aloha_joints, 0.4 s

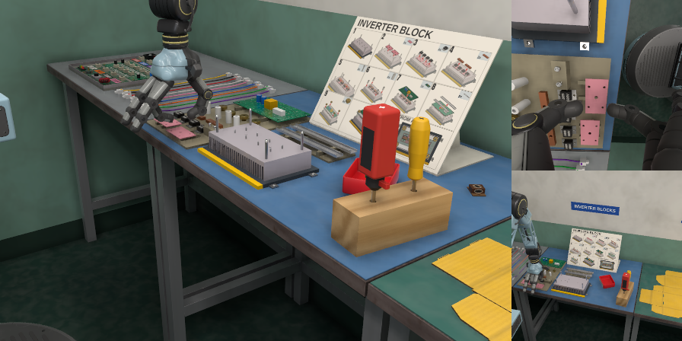R joints 22 30 21 125 -22 29 -158, 574 -32 43, -1 0 -100, -99 10 1, 37, tips 0 -34 159, 30 124 158, 0 26 158, -30 124 158. Torso joints 460. Base. Camera -87 -1140 457, 58 71 -40, 78 -63 0
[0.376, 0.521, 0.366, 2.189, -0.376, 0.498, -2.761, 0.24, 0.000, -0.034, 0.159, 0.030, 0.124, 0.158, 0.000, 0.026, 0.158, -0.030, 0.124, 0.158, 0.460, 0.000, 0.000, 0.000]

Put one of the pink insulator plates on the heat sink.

[0.336, 0.546, 0.332, 2.191, -0.407, 0.469, -2.722, 0.27, 0.000, -0.033, 0.158, 0.030, 0.125, 0.157, 0.000, 0.031, 0.159, -0.030, 0.125, 0.157, 0.460, 0.000, 0.000, 0.000]
